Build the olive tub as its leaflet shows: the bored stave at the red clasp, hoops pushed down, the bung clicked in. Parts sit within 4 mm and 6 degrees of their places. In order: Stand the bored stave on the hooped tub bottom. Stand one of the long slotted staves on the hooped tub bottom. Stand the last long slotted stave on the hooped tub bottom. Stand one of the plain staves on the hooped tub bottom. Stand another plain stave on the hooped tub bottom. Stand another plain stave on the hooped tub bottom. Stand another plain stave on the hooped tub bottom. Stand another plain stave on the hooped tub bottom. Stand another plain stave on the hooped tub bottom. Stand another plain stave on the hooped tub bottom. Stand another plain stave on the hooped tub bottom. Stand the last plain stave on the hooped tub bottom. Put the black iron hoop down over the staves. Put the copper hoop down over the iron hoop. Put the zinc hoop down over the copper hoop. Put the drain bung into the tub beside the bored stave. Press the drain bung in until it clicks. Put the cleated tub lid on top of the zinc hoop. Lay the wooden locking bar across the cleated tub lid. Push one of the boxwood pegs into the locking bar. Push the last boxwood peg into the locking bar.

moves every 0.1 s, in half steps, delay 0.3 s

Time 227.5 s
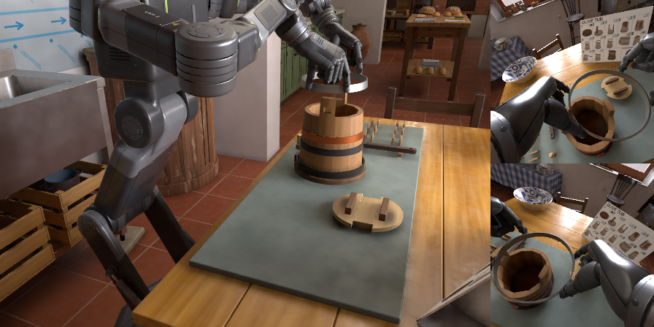C525 R549558490515593533591500459052t511500626i513590627m506545563r490543556l478542551e487529416 L564559524485593466409500540060t511505625i514404626m506456568r490459560l479460555e528519629

hold
hold
hold
R498508501500500500500 L495508491
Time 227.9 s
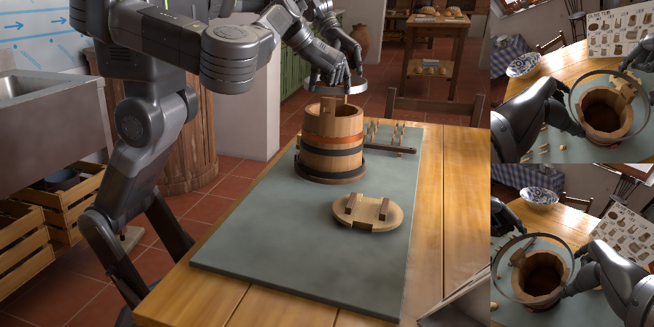C525 R553563504515593533591500459052t511500626i513590627m506545563r490543556l478542551e493531425 L568563538485593466409500541060t511505625i513404626m506456568r490459560l479460555e520517636

R499520498501500502500 L496522489499502503500
R501538497 L494538490
R500550500500498500500 L495550491
R499554503 L494554494
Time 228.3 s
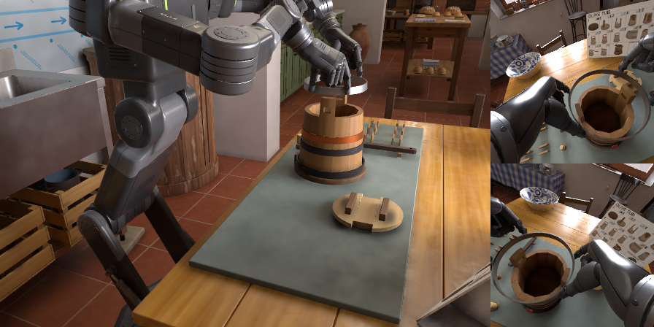C525 R553564504515593533591500459052t511500626i513590627m506545563r490543556l478542551e493531425 L568564538485593466409500541060t511505625i513404626m506456568r490459560l479460555e520517636

R497548504 L493548495
R497538504 L493538495
R497532504 L493530495
R499532503 L494530494
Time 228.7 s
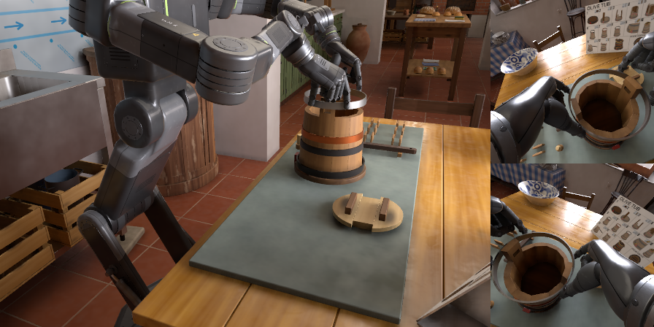C525 R553574503514593533591501459052t511500626i513590627m506545563r490543556l478542551e491536425 L569574537483593466409499541060t511505625i513404626m506456568r490459560l479460555e522520635

R498536501 L493534492
R499530503 L493530492
R497522504 L494522494
R497510504
